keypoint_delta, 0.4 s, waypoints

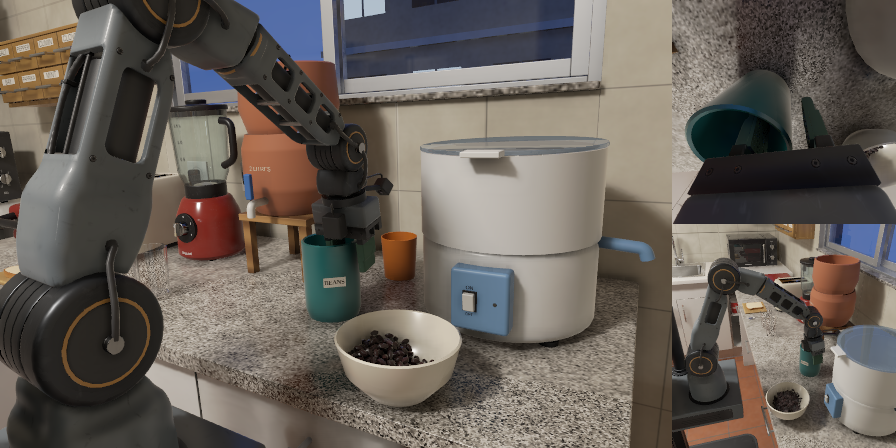R 14 241 754, 8 99 14, 84 0 -54, 42. Camera 340, -1 23 97, 100 5 0

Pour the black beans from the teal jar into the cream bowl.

R498463496
